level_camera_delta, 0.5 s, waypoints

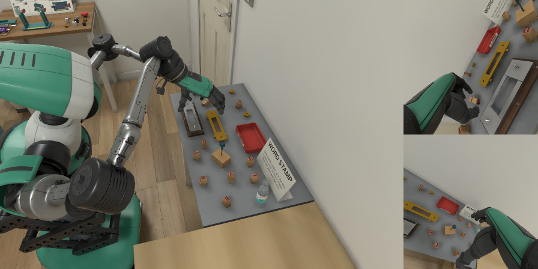R -11 489 586, 0 100 0, 100 0 10, 96, tips 15 -12 123, 21 106 124, 4 106 125, -13 107 122, -28 104 102. L -36 691 888, 19 95 26, -97 16 16, 21, tips 15 -22 124, 15 -72 126, 7 -44 74, -10 -40 66, -21 -39 60. Camera 765, -1 72 69, 100 1 0

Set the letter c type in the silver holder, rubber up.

R500500500 L533501529542548493501t500500500i500500500m500500500r500500500l500500500
